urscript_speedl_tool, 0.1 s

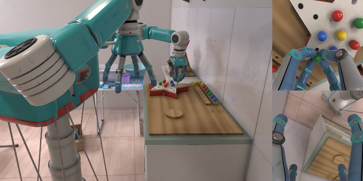R -24 189 579, 0 100 0, 33 0 94, 126, tips 0 -73 123, 72 0 123, 0 72 123, -72 0 123. L 213 357 1098, 0 100 1, -100 0 -9, 12, tips 0 12 123, 13 0 123, 0 -13 123, -13 0 123. Base. Camera 436, -1 36 93, 100 2 0

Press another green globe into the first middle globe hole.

speedl(in_tool([0.000, 0.000, 0.000, 0.00, 0.00, 0.00]), a=5) # right
rq_move(0) # right
set_thumb([0.000, 0.000, 0.000]) # right
set_index([0.000, 0.000, 0.000]) # right
set_middle([0.000, 0.000, 0.000]) # right
set_ring([0.000, 0.000, 0.000]) # right
speedl(in_tool([0.002, 0.001, 0.051, 0.00, 0.00, 0.00]), a=5) # left
rq_move(255) # left
set_thumb([0.000, 0.000, 0.000]) # left
set_index([0.000, 0.000, 0.000]) # left
set_middle([0.000, 0.000, 0.000]) # left
set_ring([0.000, 0.000, 0.000]) # left
set_base([0.000, 0.000, 0.00])
